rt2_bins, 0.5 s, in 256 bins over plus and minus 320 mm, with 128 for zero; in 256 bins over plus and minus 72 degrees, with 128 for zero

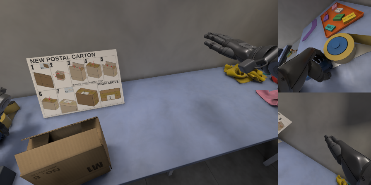R 558 -297 1114, 56 15 -82, 79 21 58, 30, tips 55 104 74, 27 144 96, 4 154 102, -17 145 98, -39 121 88. L 444 608 826, 0 0 -100, 38 -93 0, 50, tips 15 -15 124, 21 -79 125, 4 -80 125, -13 -80 122, -28 -82 109. Base. Head -2 37. Camera 112 -2 1359, 75 -2 -66, -3 -100 0

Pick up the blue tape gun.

0 128 128 128 128 128 128 176 128 128 128 128 128 128 128 128 128 128 128 128 128 128 128 128 128 128 128 128 128 171 128 125 128 128 131 128 128 131 128 128 132 128 128 133 128 128 128 128 128 128
